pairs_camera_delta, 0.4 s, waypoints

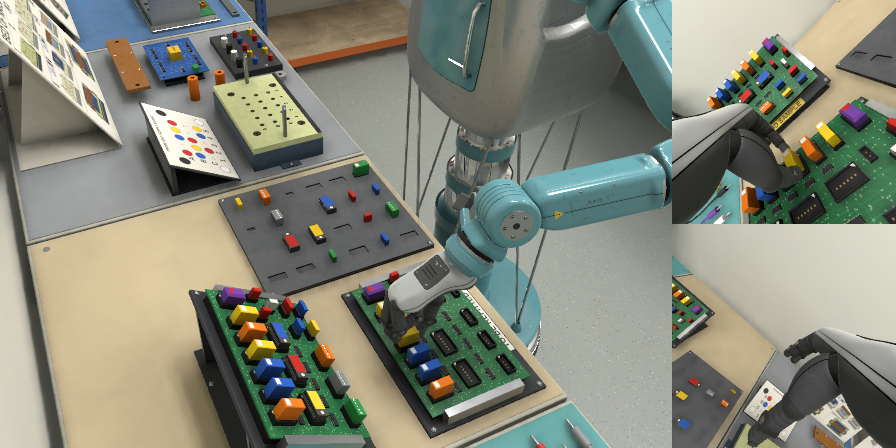R -66 -339 955, -1 74 67, -91 27 -32, 96, tips 15 -12 123, 21 106 124, 4 106 125. L 100 148 935, -4 75 66, 91 -24 34, 13, tips 15 -28 124, 15 -66 125, 7 -45 62. Base. Camera 780, 1 -74 -67

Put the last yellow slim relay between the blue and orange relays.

R: position x=+0 y=+0 z=+0 | L: position x=+0 y=+2 z=+2 rotation rx=+0.0 ry=+0.0 rz=+0.0 grip=-13 thumb thumb_x=+0 thumb_y=-2 thumb_z=+0 index index_x=+1 index_y=+4 index_z=-1 middle middle_x=+0 middle_y=+0 middle_z=+0 | base forward=+0 left=+0 turn_left=+0.0
